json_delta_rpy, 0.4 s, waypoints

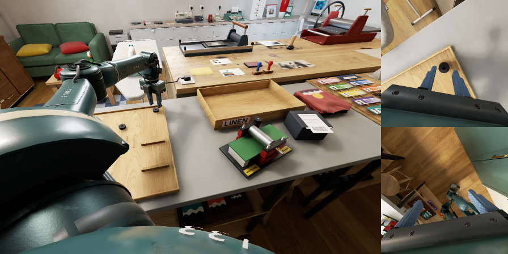R 319 -362 1093, -2 0 -100, -85 -53 1, 110. L 470 614 892, -2 1 -100, 22 -98 -1, 39. Base. Head 41 42. Camera 92 55 1329, 56 49 -67, 66 -75 0

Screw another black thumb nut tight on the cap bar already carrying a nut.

{"right": {"position": {"x": -0.1, "y": 0.2, "z": -0.1}}, "left": {"position": {"x": -0.7, "y": 0.4, "z": -28.2}, "rotation": {"roll": 0.0, "pitch": -0.1, "yaw": 0.0}}}
